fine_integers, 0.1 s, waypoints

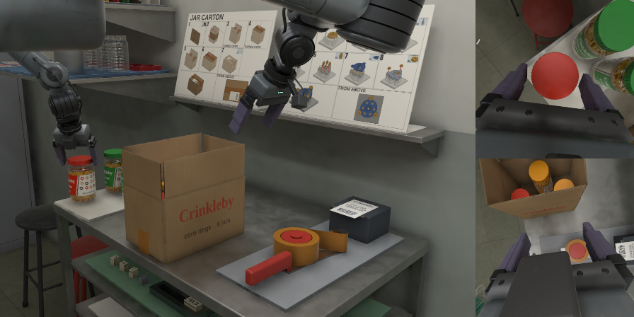R 455 -129 330, 5 53 -85, 100 -10 0, 94. L 395 498 143, 33 27 -90, 64 -77 0, 90. Base. Camera -354 -756 525, 74 62 -26, 64 -77 1
45523,-12854,33032,-20036,-18205,-5757,9400,39507,49756,14310,-27571,-9893,-6154,9011,0,0,0

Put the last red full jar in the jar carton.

45522,-12854,33017,-20026,-18163,-5754,9400,39566,49760,14405,-27577,-9900,-6175,9011,-1,-19,0
